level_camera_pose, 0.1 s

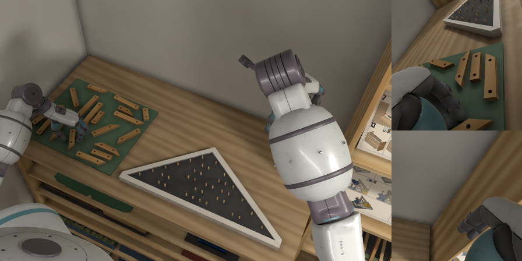R 266 823 728, 0 100 0, 78 0 62, 119, tips 21 -14 152, 30 130 154, 6 130 155. L -444 1361 1061, -1 100 0, -99 -1 -11, 37, tips 21 -29 153, 34 -87 154, 9 -86 154. Base. Camera 1391, 3 78 63, 100 -3 0
R566706432500600500578500562119t500500500i500500500m500500500 L389840515499600500401499489037t500500500i500500500m500500500 B500500500

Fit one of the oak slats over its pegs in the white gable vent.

L389840515499600500401499489036i500500501m500501500
